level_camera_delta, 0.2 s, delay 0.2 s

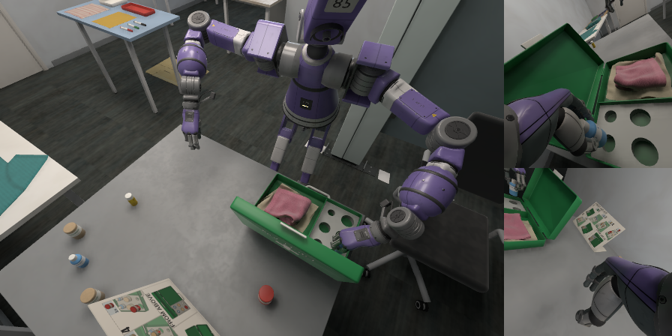R -222 697 679, -1 100 0, -8 0 -100, 44, tips 15 17 124, 24 76 125, 6 77 125, -10 40 66. L 323 782 274, 0 100 0, 100 0 7, 28, tips 15 -24 124, 24 -66 125, 7 -67 125, -10 -43 56. Base. Camera 1648, 1 79 61, 100 -1 0

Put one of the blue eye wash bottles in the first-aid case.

R500500500500500500501t500500500i500500500m500501500r500500500 L498543500500500500485t501482495i499509498m500510496r500500500 B500500500
